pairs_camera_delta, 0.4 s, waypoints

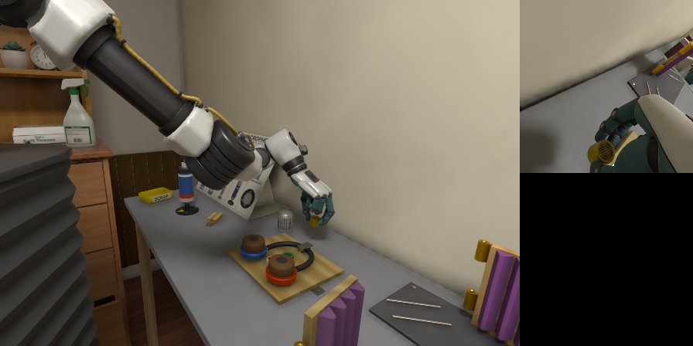R 154 125 780, -2 97 25, 84 16 -52, 21, tips 15 28 124, 24 63 126, 6 65 125, -9 40 58, -21 40 53. Base. Camera 402, 2 -97 -26

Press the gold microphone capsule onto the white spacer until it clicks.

position x=-65 y=-59 z=+55 rotation rx=+0.1 ry=-5.8 rz=-1.6 grip=-15 thumb thumb_x=+1 thumb_y=+12 thumb_z=-3 index index_x=-1 index_y=-8 index_z=-2 middle middle_x=+0 middle_y=-4 middle_z=-2 ring ring_x=-1 ring_y=+1 ring_z=-1 little little_x=+0 little_y=+1 little_z=-2 | base forward=+0 left=+0 turn_left=+0.0
